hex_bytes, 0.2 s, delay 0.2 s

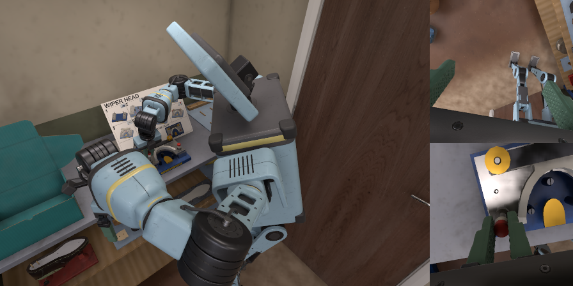R -282 797 867, -11 98 15, 78 -1 63, 17. L -233 586 390, 0 100 0, 4 0 100, 110. Base. Camera 1770, 2 64 77, 100 -3 0

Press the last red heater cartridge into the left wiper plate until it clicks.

7F97FF821800800800FFF800800800800800800000800800800
